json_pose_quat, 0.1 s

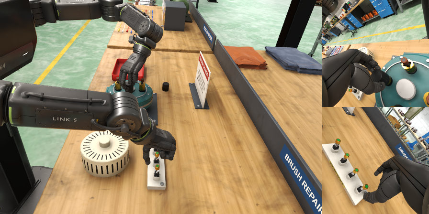R 675 -217 974, 0 0 -100, 81 58 0, 30, tips 13 10 105, 12 69 105, 5 37 62, -9 33 56, -18 33 50. L 506 66 1013, 0 0 -100, 41 91 0, 25, tips 12 -18 104, 20 -56 106, 5 -56 106, -8 -33 55, -18 -32 50. Base. Camera 732 -655 1435, -12 82 -56, 98 19 7
{"right": {"position": [0.675, -0.217, 0.974], "rotation": [0.001, 0.457, 0.890, 0.000], "gripper": 0.030, "thumb": [0.013, 0.010, 0.105], "index": [0.012, 0.069, 0.105], "middle": [0.005, 0.037, 0.062], "ring": [-0.009, 0.033, 0.056], "little": [-0.018, 0.033, 0.050]}, "left": {"position": [0.506, 0.066, 1.013], "rotation": [0.001, -0.210, -0.978, 0.001], "gripper": 0.025, "thumb": [0.012, -0.018, 0.104], "index": [0.020, -0.056, 0.106], "middle": [0.005, -0.056, 0.106], "ring": [-0.008, -0.033, 0.055], "little": [-0.018, -0.032, 0.050]}, "base": [0.000, 0.000, 0.000]}

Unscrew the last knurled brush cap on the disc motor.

{"right": {"gripper": 0.031, "thumb": [0.012, 0.010, 0.105], "index": [0.012, 0.070, 0.105], "little": [-0.018, 0.033, 0.049]}, "left": {"position": [0.507, 0.067, 1.013], "rotation": [0.002, -0.201, -0.979, 0.001], "gripper": 0.007, "thumb": [0.017, -0.056, 0.088], "index": [0.018, -0.040, 0.100], "middle": [0.004, -0.041, 0.098], "ring": [-0.008, -0.033, 0.053], "little": [-0.017, -0.033, 0.048]}}
